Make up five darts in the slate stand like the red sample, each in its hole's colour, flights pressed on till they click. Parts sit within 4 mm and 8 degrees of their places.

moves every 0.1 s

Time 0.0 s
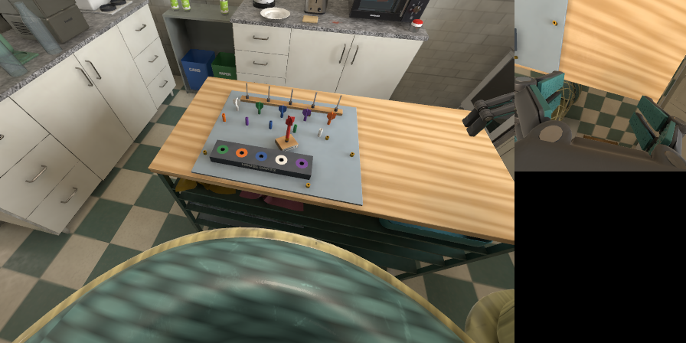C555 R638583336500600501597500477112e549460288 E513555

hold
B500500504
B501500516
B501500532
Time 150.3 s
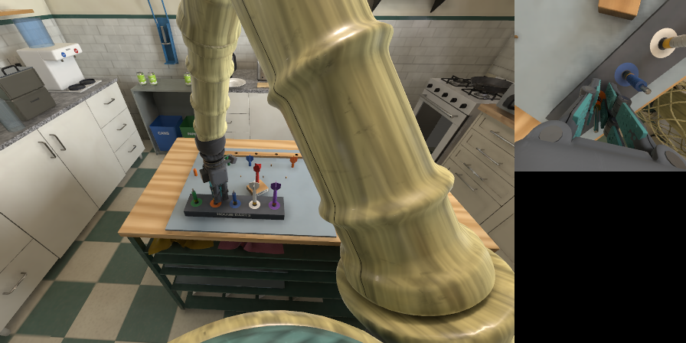C541 R469642381500600500546500411013e498482325 E477541

R500503500
hold
hold
hold
hold
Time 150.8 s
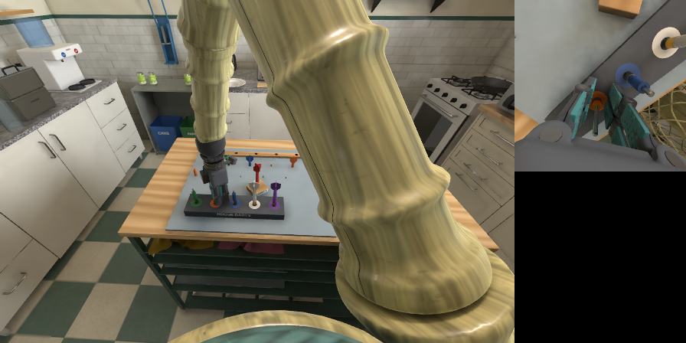C541 R469643382500600500546500411026e498483325 E477541

R500492500
R501484501
R505478506500499500500e514489494
R508477515500498500503
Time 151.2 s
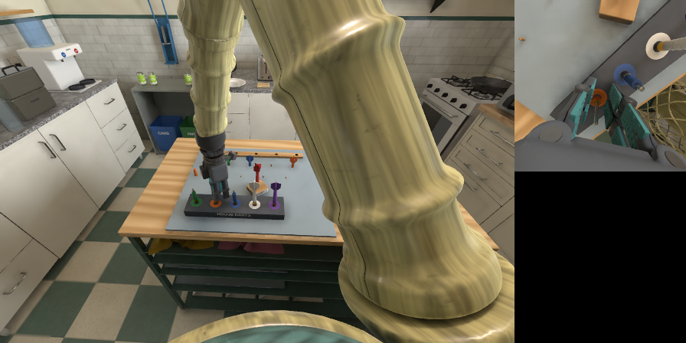C541 R470636383500600500546500411026e501479323 E477541

R508481533500493500500
R503487548500488500500
R493494555500483500500
R483498556500479500500
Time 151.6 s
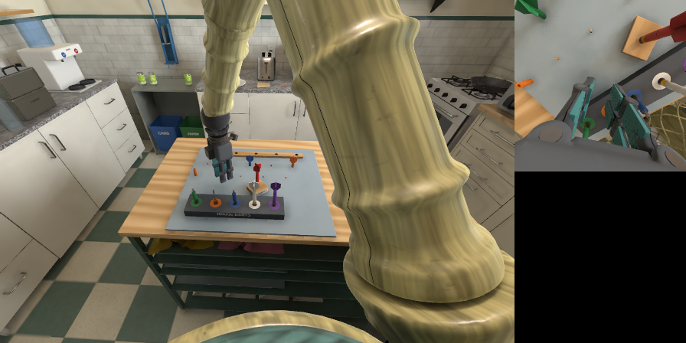C541 R471630401500600500561500421029e508482332 E477541

R473502552500476500500
R466505548501474500500e502533536
R459507543501472501500e497536534
R457509536501473501500e491536529
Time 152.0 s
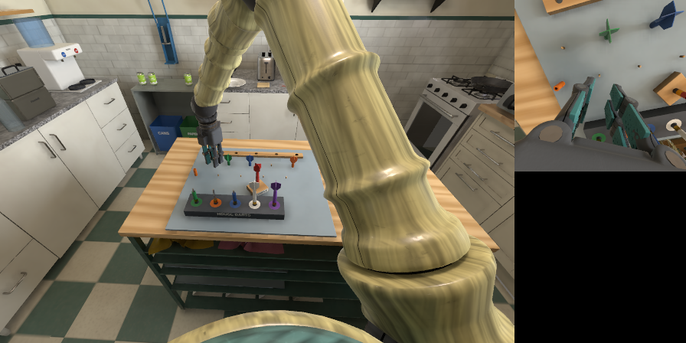C541 R457631423500600499587499451029e508497347 E477541

R456511524501474501500
R458511513501476501500
R466511505501480501500
R473510499501484501500
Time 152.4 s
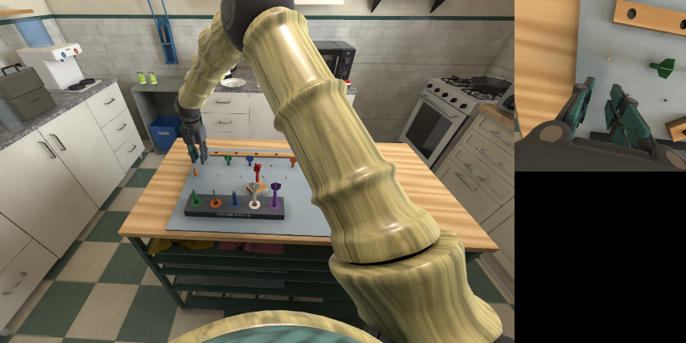C541 R440636431500600499599500484029e503510355 E477541

R483509496501489501500
R492507497500494500500
R497504498500498500500
hold
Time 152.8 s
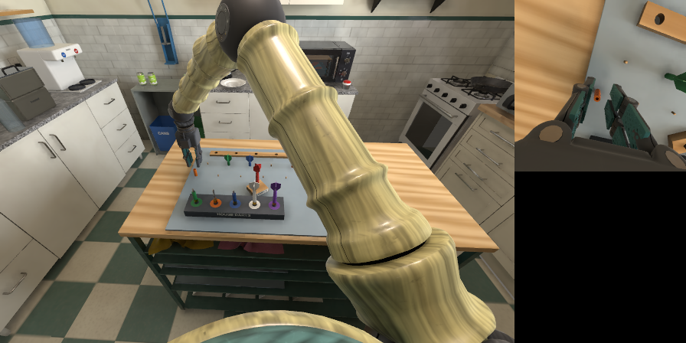C541 R435640430500600500600500495029e501513357 E477541

hold
hold
hold
hold
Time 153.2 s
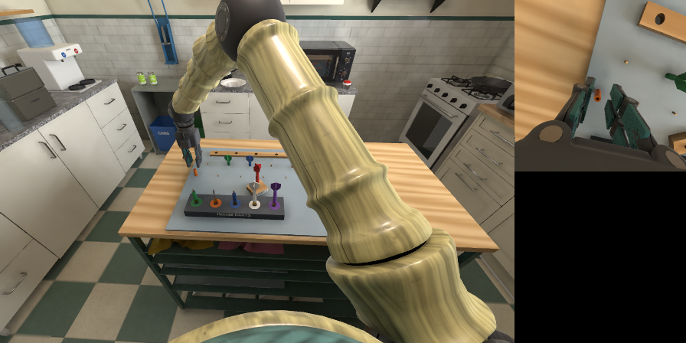C541 R435640430500600500600500495029e501513356 E477541

R500506499500500500493
R500512499
R499517499
R499518500
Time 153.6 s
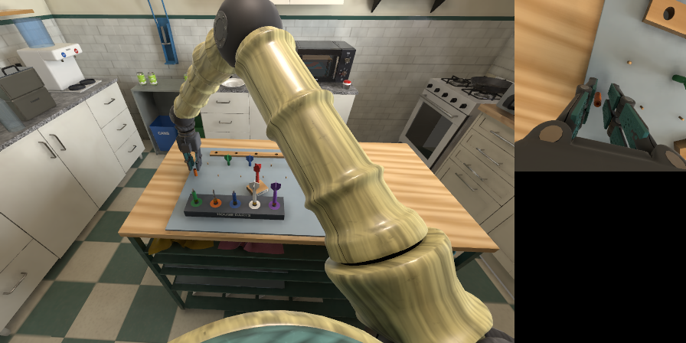C541 R435645430500600500600500495022e499516357 E477541

R500514499
R500507499
R500502500
hold
hold
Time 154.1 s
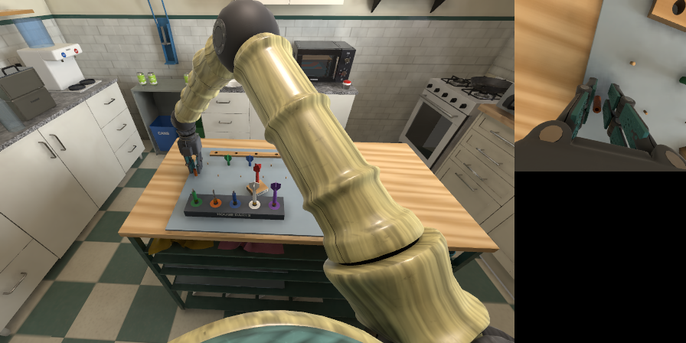C541 R435649430500600500600500495022e499518359 E477541

R500499499500500500478
R500499499
hold
hold
